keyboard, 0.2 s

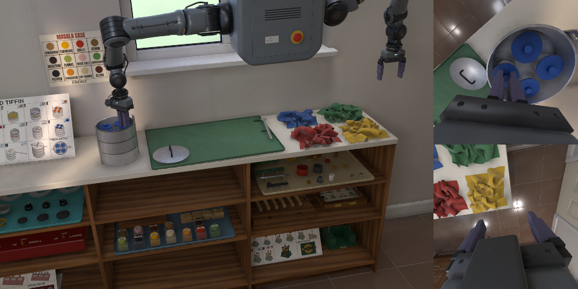R 776 697 2006, 0 100 0, 98 0 22, 94. L -443 803 1818, 0 100 0, -83 0 56, 14. Base. Camera 1822, -2 45 89, 100 4 0

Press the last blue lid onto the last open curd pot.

L> f6 x14
